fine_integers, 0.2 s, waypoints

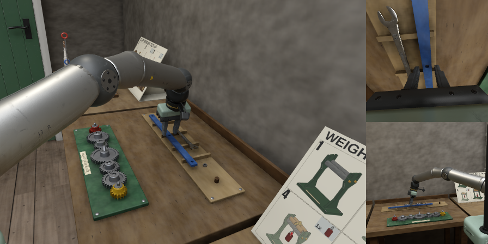R 618 495 49, 0 26 -97, -100 0 0, 34. Base. Camera 267 -260 496, 43 79 -44, 89 -44 7
61839,49471,4879,-20853,20753,2764,3370,0,0,0

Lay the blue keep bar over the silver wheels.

61777,49413,4190,-20839,20761,2762,3370,2,5,1
